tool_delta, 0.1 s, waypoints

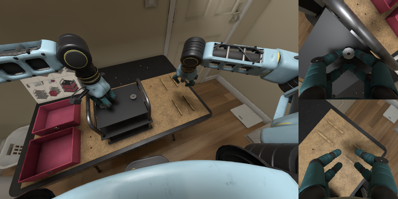R 185 375 389, 20 91 37, 87 0 -48, 30, tips 18 -23 131, 19 23 131, -19 23 131, -19 -23 131. L -184 355 236, 0 100 0, -89 0 45, 20, tips 19 19 130, 19 -17 130, -19 -5 127, -19 5 127. Base. Camera 582, 0 82 58, 100 0 0

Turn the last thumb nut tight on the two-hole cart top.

R499499500500500500501t500500500i500500500m500500500r500500500 L499498500499499512485t500480491i500532482m500520487r500480487 B500500500
